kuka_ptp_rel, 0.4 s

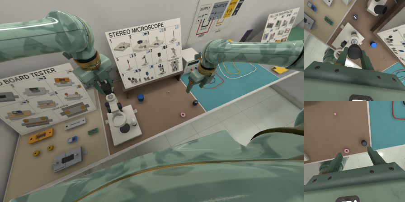R joints 95 71 -103 119 110 -92 68, 398 -338 177, 0 0 -100, 13 -99 0, 77. L joints 105 28 -97 106 127 -102 145, 444 90 273, 2 0 -100, 59 -81 1, 38. Torso joints 336. Base. Camera 132 -19 606, 50 -15 -85, -28 -96 0

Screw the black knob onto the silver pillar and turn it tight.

R: PTP_REL {A1 0.05, A2 0.00, A3 -0.01, A4 0.14, A5 0.00, A6 -0.07, A7 0.17}
L: PTP_REL {A1 -1.90, A2 0.70, A3 -0.76, A4 0.13, A5 -2.69, A6 1.24, A7 -0.48}
L: GRIP(0.6)
